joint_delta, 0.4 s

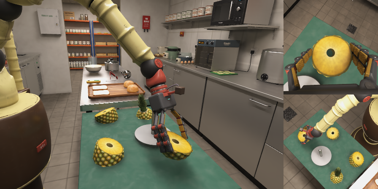R joints -2 32 26 80 -53 30 -100, 772 -80 958, 36 -38 -85, -57 -81 13, 115. Torso joints 277. Camera 694 -578 1299, -9 94 -33, 99 10 2

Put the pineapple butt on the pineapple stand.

R507414536565393393456494
